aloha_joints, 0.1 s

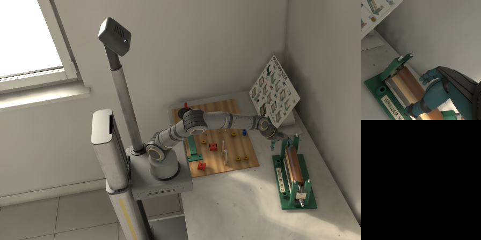R joints 34 39 41 91 126 -28 -144, 613 -25 938, 1 -3 -100, 100 -4 1, 64, tips 12 1 105, 17 77 106, 3 77 106. Torso joints 541. Base. Camera 142 -1190 2283, 2 74 -67, 99 -13 -12
[0.592, 0.678, 0.714, 1.584, 2.206, -0.481, -2.520, 0.79, 0.012, 0.001, 0.105, 0.017, 0.077, 0.106, 0.003, 0.077, 0.106, 0.541, 0.000, 0.000, 0.000]

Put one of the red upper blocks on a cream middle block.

[0.553, 0.546, 0.766, 1.800, 2.166, -0.415, -2.450, 0.78, 0.012, 0.002, 0.105, 0.017, 0.077, 0.106, 0.003, 0.077, 0.106, 0.541, 0.000, 0.000, 0.000]
